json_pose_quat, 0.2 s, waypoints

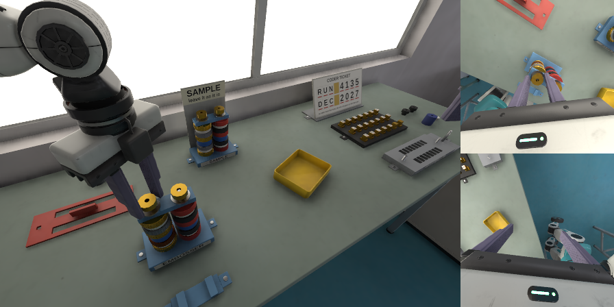R 328 -367 1172, 0 0 -100, -100 3 0, 128. L 381 128 1025, 0 0 -100, 86 -51 0, 39. Base. Head -4 41. Camera 154 -6 1328, 75 -6 -66, -8 -100 0
{"right": {"position": [0.328, -0.367, 1.172], "rotation": [0.001, -0.697, 0.717, 0.000], "gripper": 0.128}, "left": {"position": [0.381, 0.128, 1.025], "rotation": [0.001, -0.869, -0.494, 0.001], "gripper": 0.039}, "base": [0.000, 0.000, 0.000], "head": [-0.076, 0.722]}

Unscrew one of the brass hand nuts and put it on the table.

{"left": {"position": [0.380, 0.127, 1.024], "rotation": [0.001, -0.965, -0.263, 0.001]}}
